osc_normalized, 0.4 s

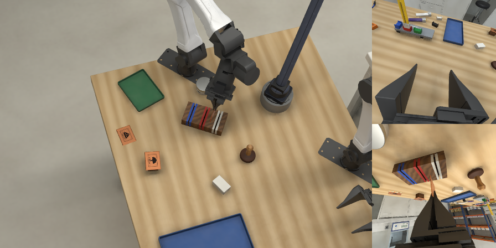R 183 -123 92, 57 8 -82, -19 98 -4, 1. L 297 365 127, 71 -44 -54, -55 -83 -5, 75. Camera 1069 260 1696, -43 -23 -87, -54 84 4

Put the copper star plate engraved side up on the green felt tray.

[0.049, -0.324, 0.053, -0.279, -0.008, -0.335, 1.00, 0.000, 0.000, 0.000, 0.000, 0.000, 0.000, -1.00]
